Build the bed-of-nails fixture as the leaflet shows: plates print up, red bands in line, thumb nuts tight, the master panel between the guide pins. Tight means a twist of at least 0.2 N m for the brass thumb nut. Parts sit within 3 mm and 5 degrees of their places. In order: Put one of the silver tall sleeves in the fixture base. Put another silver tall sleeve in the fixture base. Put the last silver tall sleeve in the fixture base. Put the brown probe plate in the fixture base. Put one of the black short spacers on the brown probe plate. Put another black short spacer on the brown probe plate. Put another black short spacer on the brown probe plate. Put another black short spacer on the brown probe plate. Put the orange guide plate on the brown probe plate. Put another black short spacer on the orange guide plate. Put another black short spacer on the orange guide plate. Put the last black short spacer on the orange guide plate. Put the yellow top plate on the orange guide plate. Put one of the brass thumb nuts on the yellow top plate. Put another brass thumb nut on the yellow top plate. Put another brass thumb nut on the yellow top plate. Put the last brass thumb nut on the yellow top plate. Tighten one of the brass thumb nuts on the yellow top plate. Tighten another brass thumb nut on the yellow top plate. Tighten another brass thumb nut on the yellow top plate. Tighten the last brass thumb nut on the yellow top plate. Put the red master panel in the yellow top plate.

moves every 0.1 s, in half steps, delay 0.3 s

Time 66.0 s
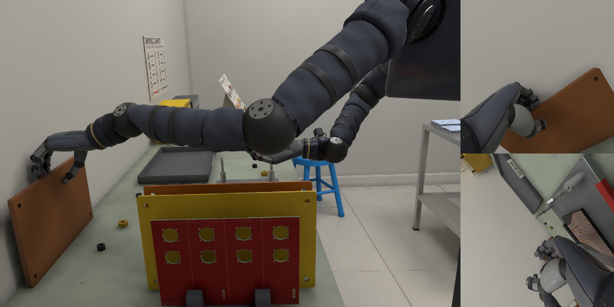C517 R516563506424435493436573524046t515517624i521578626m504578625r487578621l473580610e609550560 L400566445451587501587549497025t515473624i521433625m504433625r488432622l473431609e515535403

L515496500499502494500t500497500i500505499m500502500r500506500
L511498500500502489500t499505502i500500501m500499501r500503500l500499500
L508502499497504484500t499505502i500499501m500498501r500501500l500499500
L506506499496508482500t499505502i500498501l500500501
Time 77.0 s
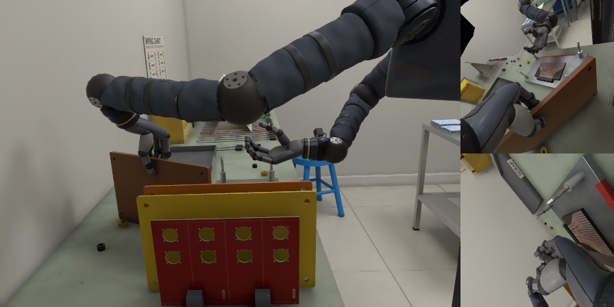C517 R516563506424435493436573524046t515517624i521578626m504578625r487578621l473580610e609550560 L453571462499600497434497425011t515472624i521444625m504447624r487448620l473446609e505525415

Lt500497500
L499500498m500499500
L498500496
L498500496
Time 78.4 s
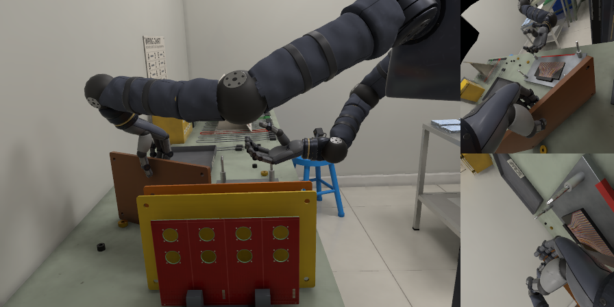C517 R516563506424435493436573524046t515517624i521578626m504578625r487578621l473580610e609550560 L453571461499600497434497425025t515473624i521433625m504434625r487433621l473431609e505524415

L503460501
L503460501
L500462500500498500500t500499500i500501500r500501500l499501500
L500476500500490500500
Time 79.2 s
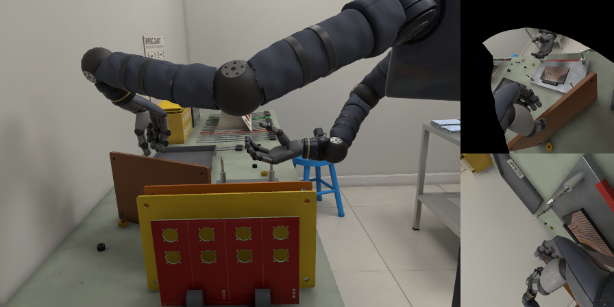C517 R516563506424435493436573524046t515517624i521578626m504578625r487578621l473580610e609550560 L453558461499600497439497421024t515473624i521434625m504434625r487434621l472432609e503520412

L502498499501440502500
L500498500503440501500
L500498500503438501500
L502498499503438501500e526482445
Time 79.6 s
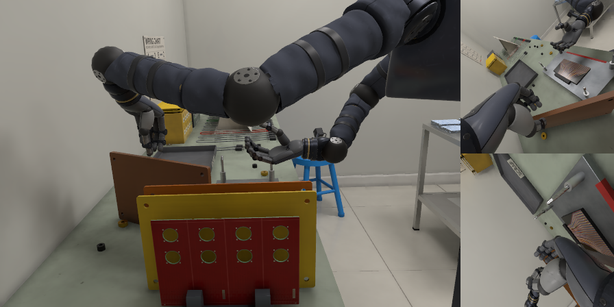C517 R516563506424435493436573524046t515517624i521578626m504578625r487578621l473580610e609550560 L453558461499600497475497403024t515472624i521434625m504434625r487434621l472432609e508522402

L502498499501440502500
L502498499500440500500
L501498502502438499500
L500498500503438501500
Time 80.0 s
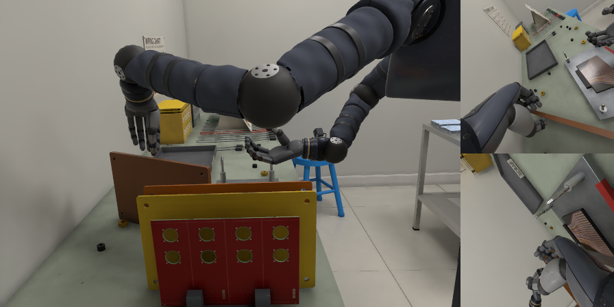C517 R516563506424435493436573524046t515517624i521578626m504578625r487578621l473580610e609550560 L453558461499600498521498402024t515472624i521434625m504434625r487434621l472432609e514521389

L500498500501440502500
L500498500500440500500
L500498500502438499500
L501498502502438499500
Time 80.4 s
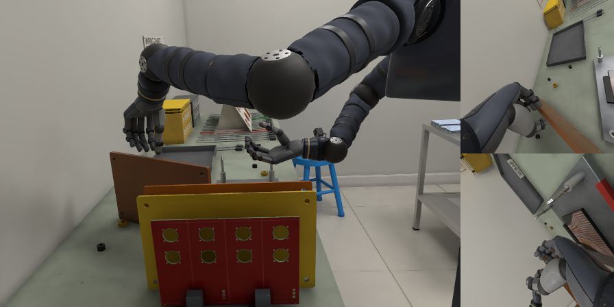C517 R516563506424435493436573524046t515517624i521578626m504578625r487578621l473580610e609550560 L453557461499600498563499422024t515472624i521434625m504434625r487434621l472432609e518516382

L501498502500438500500
L500498500500438500500
L500498500500438500500
L503500501500440500500
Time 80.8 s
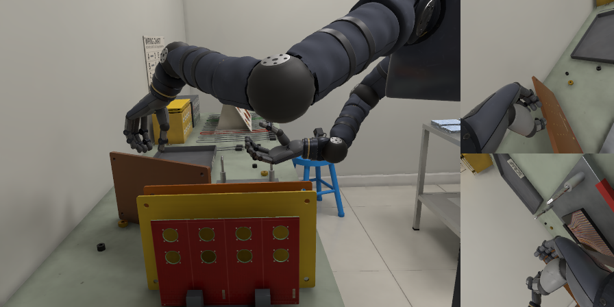C517 R516563506424435493436573524046t515517624i521578626m504578625r487578621l473580610e609550560 L453557461500600499591500459024t515472624i521434625m504434625r487434621l472432609e518517383

L501498502500440500500
L500498500497438499500
L500498500497438499500
L501500502500440500500
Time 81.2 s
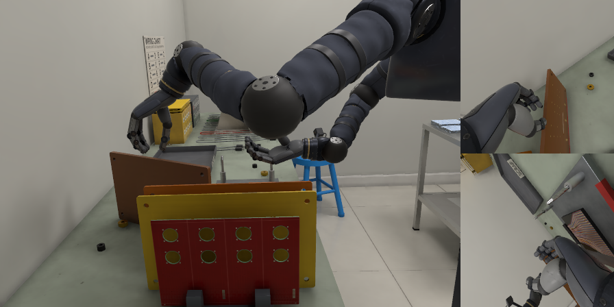C517 R516563506424435493436573524046t515517624i521578626m504578625r487578621l473580610e609550560 L453556461500600500600500504024t515472624i521434625m504434625r487434621l472432609e516525391

L503500501500442500500
L502498504499448498500e478494545
L502498504499456498500e462440513
L500498500499462498500e458412495
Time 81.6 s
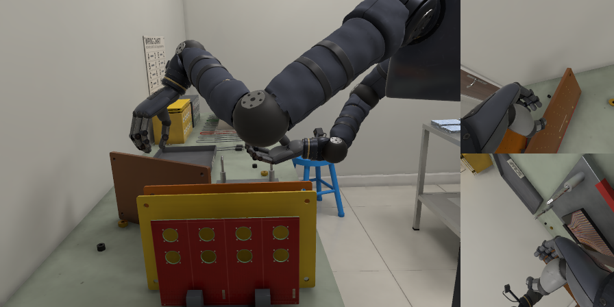C517 R516563506424435493436573524046t515517624i521578626m504578625r487578621l473580610e609550560 L453556461499600500587500549024t515472624i521434625m504434625r487434621l472432609e512532404

L501504493499472498500e474438496
L502508495500484500500e489474500
L501508497500492500500e496490500
Le500500500
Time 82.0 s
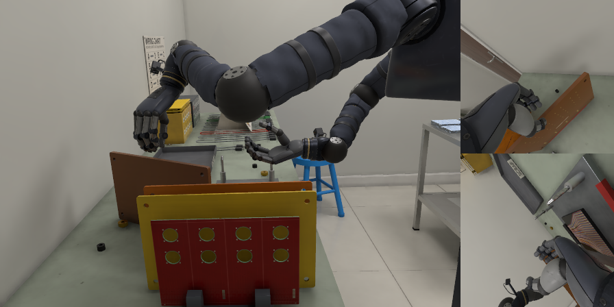C517 R516563506424435493436573524046t515517624i521578626m504578625r487578621l473580610e609550560 L453556461500600500567500574024t515472624i521434625m504434625r487434621l472432609e505522409

hold
hold
hold
hold
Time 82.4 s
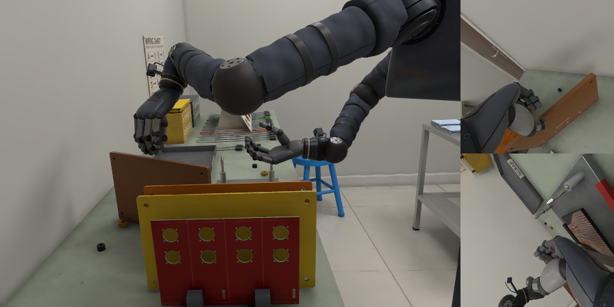C517 R516563506424435493436573524046t515517624i521578626m504578625r487578621l473580610e609550560 L453557461500600500563500578024t515472624i521434625m504434625r487434621l472432609e504519409

L501500502
L499502503
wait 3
R498502490 L501512497502502499500
R496506476 L500524496
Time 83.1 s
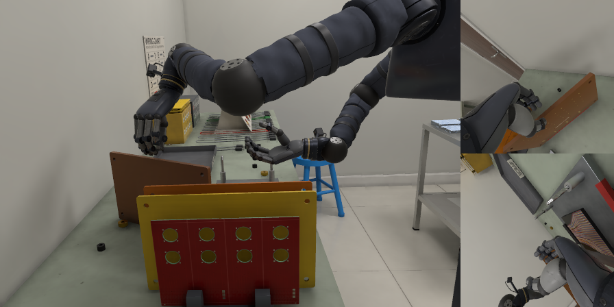C517 R516563506424435493436573524046t515517624i521578626m504578625r487578621l473580610e609550560 L453557461500600500563500578024t515472624i521434625m504434625r487434621l472432609e504519409

R490512458 L500534496
R487516447 L499540498
R489514455 L500542500
R493508470 L501540502t500496500i500504500m500504500r500504500l500505500
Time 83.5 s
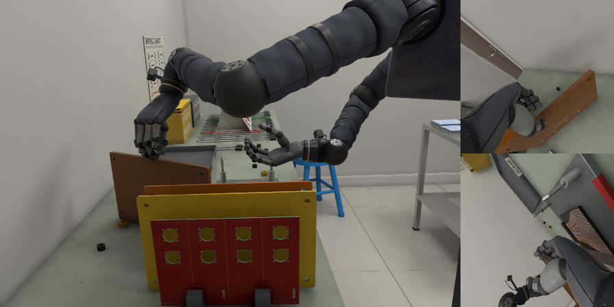C517 R515564502424435493436573524046t515517624i521578626m504578625r487578621l473580610e608551558 L453561460501600500564499577024t515472624i521434625m504434625r487434621l472432609e505520408

R498504486 L503530501i500505500m500505500r500505500l500506500
L503518501t500496500i500505500m500505500l501506500
L500508500501500502500t499496500i500506500m500505500r500505500l500506500
Lt499496500i500505500m500505500r500505500l500506500
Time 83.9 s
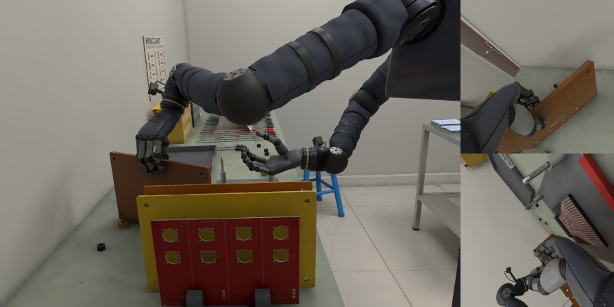C517 R513566493424435493436573524046t515517624i521578626m504578625r487578621l473580610e605554549 L453570460501600500564499577020t515471624i521436626m504436625r487436621l472434609e506523409

Lt500496500i500506500m500505500r500505500l500506500
Lt500498500i500500499m500505500r500505500l500506500
Lt500501500m500505500r500505500
Lm500505500r501505500
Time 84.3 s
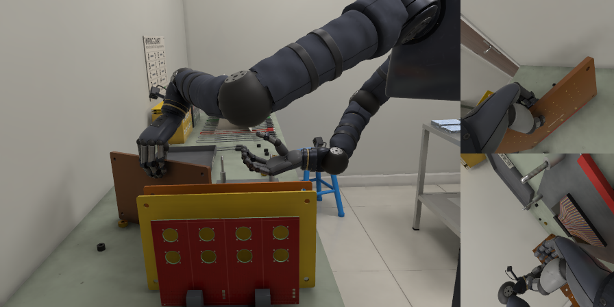C517 R513567493424435493436573524046t515517624i521578626m504578625r487578621l473580610e605554548 L453572460500600501564500577009t515466624i521442626m504442625r487442621l472442610e506524408

Lt502482494i499511497m500504498r501504500l500502500
Lt504465484i499519493m501507495
Lt506455474i499524489m501510493r501506497
Lt506458475m501511493r501507496
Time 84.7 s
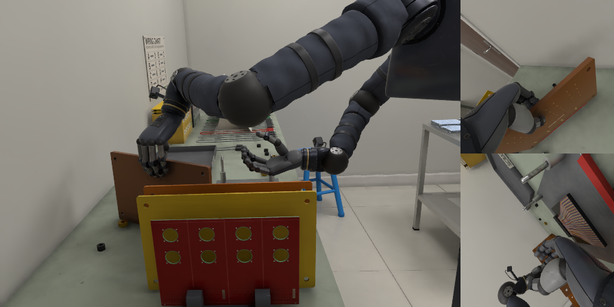C517 R513567493424435493436573524046t515517624i521578626m504578625r487578621l473580610e605554548 L453572460500600501564500577008t515468625i521442625m504447626r488448622l472447610e506524408

Li498525488m500512493r501508496
Lt505459476r501507497
hold
L501498502
L501490502
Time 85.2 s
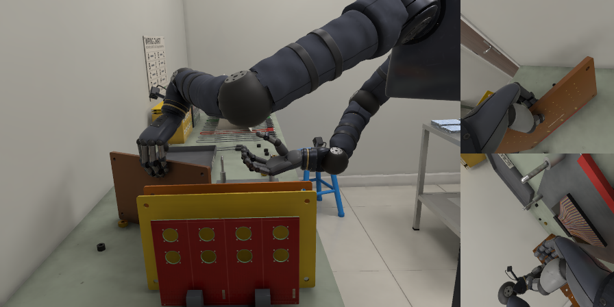C517 R513567493424435493436573524046t515517624i521578626m504578625r487578621l473580610e605554548 L453572460500600501564500577003t516463624i520444625m504446625r488448622l472448610e506524408

L500482500
L500474500
L503466501
L505454502i498526486m503510494
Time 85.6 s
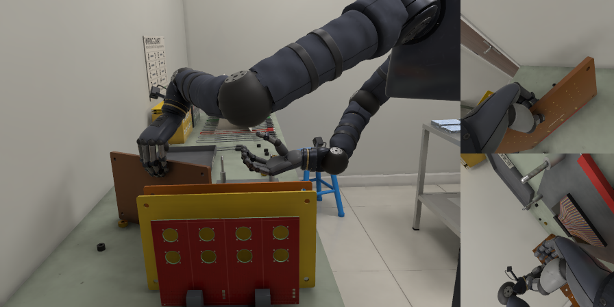C517 R512567493424435493436573524046t515517624i521578626m504578625r487578621l473580610e605554548 L453571460500600500564500577003t516464624i522444625m502446625r488448622l472448610e506524408

L509436505500502500500e490476498
L516422511500510496500e489470496
L523416516500520491500t503460476i499527486m502510495e487460495
L529412522501528488500e484444489
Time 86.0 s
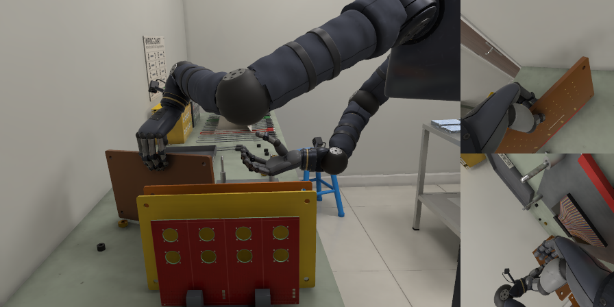C517 R512567493424435493436573524046t515517624i521578626m504578625r487578621l473580610e605554548 L453566461500600500564500577003t517463624i521443626m502447624r488450621l472448610e506523408

L534412522501532488500e484436489
L535416524502534486500t501460477e489442490
L536420526504536485500e491450495
L534424527504536485500e493456494
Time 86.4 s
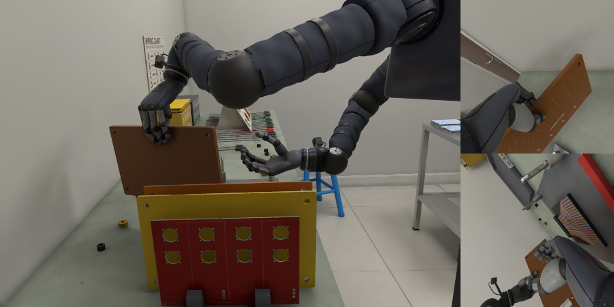C517 R512567493424435493436573524046t515517624i521578626m504578625r487578621l473580610e605554548 L457550464506600500574495568003t518463624i520443626m504447624r488451621l472448610e503514407

L536430526504536485500e494464501
L539434529507534486500e496472500
L542438531509534485500t500460477i498528485e495474504
L546444534509534485500e495470504
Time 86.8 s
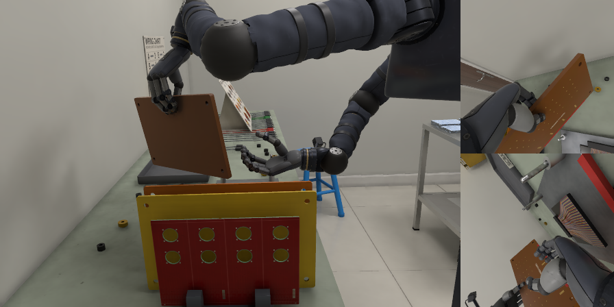C517 R512567493424435493436573524046t515517624i521578626m504578625r487578621l473580610e605554548 L465534469516599500588486545003t518463624i521443626m505447625r488451621l472448610e501503406

L553452540509534485500e494460507
L559462544511534484500e495462509
Re500498500 L562472547512534484500e497472508
L568486549511532484500e495488513
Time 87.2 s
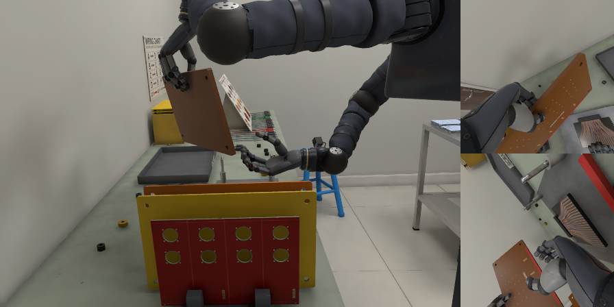C517 R512567493424435493436573524046t515517624i521578626m504578625r487578621l473580610e605554548 L474522476526597499595474520003t518463624i521443626m505447625r488451621l472448610e500496407

L567496547511528486500e495500518
L556502541509522490500e494504520
L542504531507514490500t499459477m500509496e495504513
L529504520506508493500
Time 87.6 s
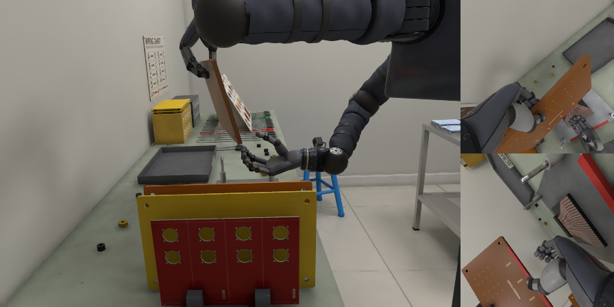C517 R512567493424435493436573524046t515517624i521578626m504578625r487578621l473580610e605554548 L488517486536593498593464493003t517464624i522444625m505447625r488450621l472448610e499491409

L516500511503504497500
L509496505501502497500
hold
hold
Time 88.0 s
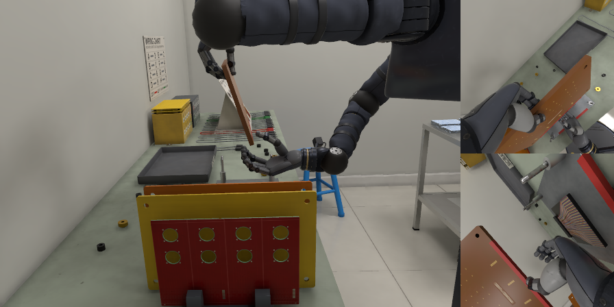C517 R512567493424435493436573524046t515517624i521578626m504578625r487578621l473580610e605554548 L498519493541591498589459479004t517464624i522444625m504447625r488450621l472448610e498492412

hold
hold
hold
R504498498 L504492498
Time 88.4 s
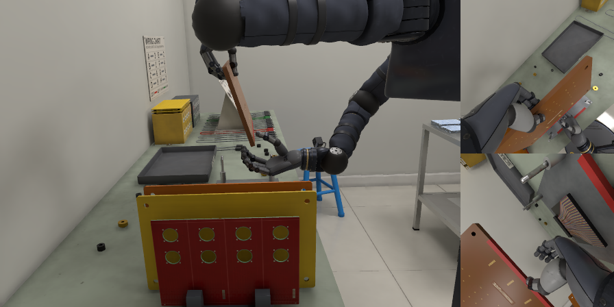C517 R512567493424435493436573524046t515517624i521578626m504578625r487578621l473580610e605554548 L499520494542591498588459478004t516464624i522444625m504447625r488450621l472448610e498492413

hold
L502492499501500497500
hold
hold
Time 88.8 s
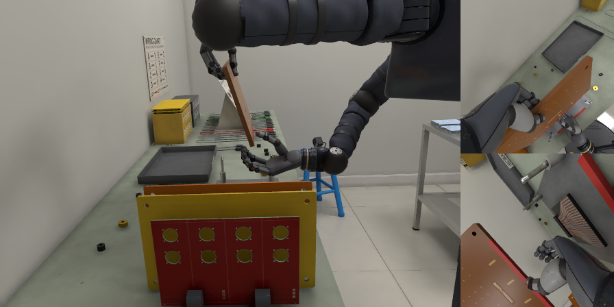C517 R512567493424435493436573524046t515517624i521578626m504578625r487578621l473580610e605554548 L499520494542591498588459479004t516464624i522444625m504447625r488450621l472448610e498492412

R505478502500498496500 L502492499
R509456505501496493500t500504500i500495500m500496500r500496500l500498500 Lt499459476i497528485r501504498
R502450504t500505500m500495500r500495500l500497500
R494456501i500494500m500495500r500495500e487482515
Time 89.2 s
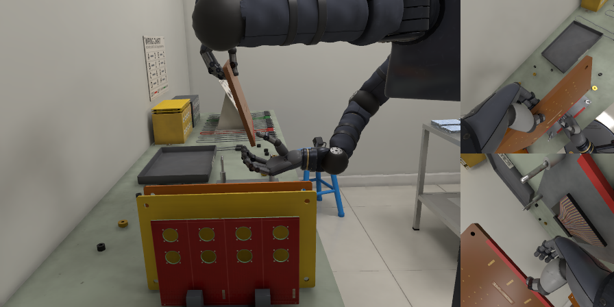C517 R513567493424435493436573524046t515517624i521578626m504578625r487578621l473580610e605554548 L499520494543590499588458478004t516464624i522444625m504447625r488450621l472448610e498492412

R495470498500500500500t500504500i500494500m500495500r500495500l500497500
R497484499t500503500i500494500m500495500r500495500l500497500
R500492500t500503500i500494500m500495500r500495500l500497500
Rt500504500i500494500m500495500r500495500l500497500
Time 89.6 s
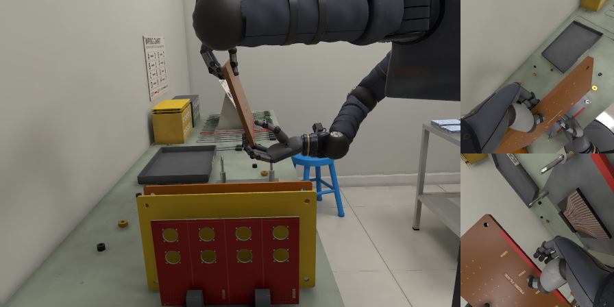C517 R512557494422438492438575523037t515521624i521573626m504573625r487574621l473577610e604551553 L500520494543590499588458478004t516464624i522444625m504447625r488450621l472448610e498492412

Rt500504500i500494500m500495500r500495500l500496500
Rt500504500i500494500m500495500r500495500
Rt500504500i500494500m500495500r500495500l500496500
Rt500504500i500494500m500495500r500495500l500495500
